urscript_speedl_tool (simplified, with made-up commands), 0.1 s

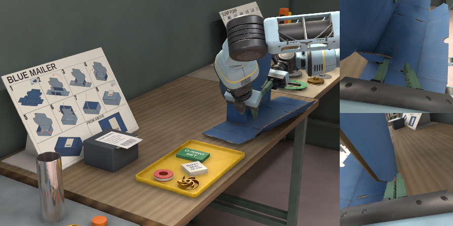R 345 601 1872, -59 40 -70, -76 0 65, 3. L 265 599 1641, 29 76 58, 85 8 -52, 38. Base. Camera 1436, 0 34 94, 100 0 0

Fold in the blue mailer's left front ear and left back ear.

right: speedl(in_tool([0.000, 0.000, 0.000, 0.00, 0.00, 0.00]), a=5)
right: rq_move(255)
left: speedl(in_tool([-0.037, 0.077, -0.120, 0.08, -0.26, -1.00]), a=5)
left: rq_move(255)
set_base([0.000, 0.000, 0.00])
